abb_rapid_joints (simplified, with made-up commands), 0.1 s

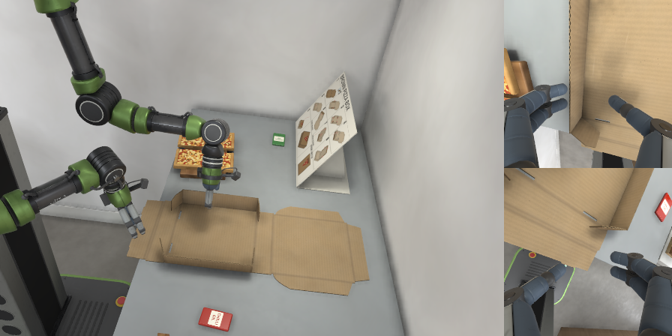R joints -48 -19 111 14 -78 100, 303 -20 900, 38 -21 -90, 48 -79 39, 61, tips 0 -40 138, 12 39 139, -12 39 139. L joints -6 6 86 29 -89 95, 496 152 889, 0 19 -98, -2 -98 -19, 57, tips 0 38 138, 12 -36 140, -12 -36 139. Torso joints 777. Base. Camera 599 -809 1828, 1 77 -64, 99 6 9
T_ROB_R: MoveAbsJ [-48.4,-18.8,111.2,14.2,-78.0,99.7], v10, fine, tool0;
T_ROB_R: g_MoveTo 61.2;
T_ROB_R: Set_thumb [0.0,-39.6,138.1];
T_ROB_R: Set_index [11.5,38.6,139.4];
T_ROB_R: Set_middle [-11.5,38.7,139.3];
T_ROB_L: MoveAbsJ [-5.9,5.8,85.9,28.7,-89.1,95.2], v10, fine, tool0;
T_ROB_L: g_MoveTo 56.9;
T_ROB_L: Set_thumb [0.0,37.7,138.3];
T_ROB_L: Set_index [11.5,-36.3,139.6];
T_ROB_L: Set_middle [-11.5,-36.1,139.5];
Set_torso [777.3];
Set_base [0.0,0.0,0.0];

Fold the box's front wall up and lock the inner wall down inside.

T_ROB_R: MoveAbsJ [-58.3,-18.1,108.7,8.5,-79.5,98.7], v400, fine, tool0;
T_ROB_R: g_MoveTo 64.3;
T_ROB_R: Set_thumb [0.0,-41.6,141.1];
T_ROB_R: Set_index [11.5,40.6,142.4];
T_ROB_R: Set_middle [-11.5,40.7,142.3];
T_ROB_L: MoveAbsJ [-5.8,6.2,78.3,27.4,-82.9,91.8], v400, fine, tool0;
T_ROB_L: g_MoveTo 53.9;
T_ROB_L: Set_thumb [0.0,33.7,137.3];
T_ROB_L: Set_index [11.5,-34.3,139.6];
T_ROB_L: Set_middle [-11.5,-34.1,139.5];
Set_base [0.2,0.0,0.0];
